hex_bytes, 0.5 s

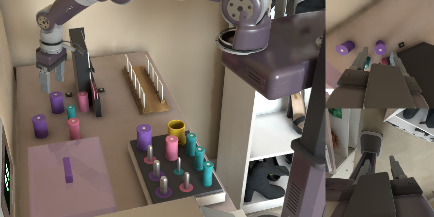R 381 540 1338, 1 100 -1, 69 0 72, 56. L -346 729 1234, -12 99 4, 37 0 93, 66. Base. Camera 1616, 0 56 83, 100 0 0

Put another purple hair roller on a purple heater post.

8008008008008008006707F680185C8008008004BF800800800
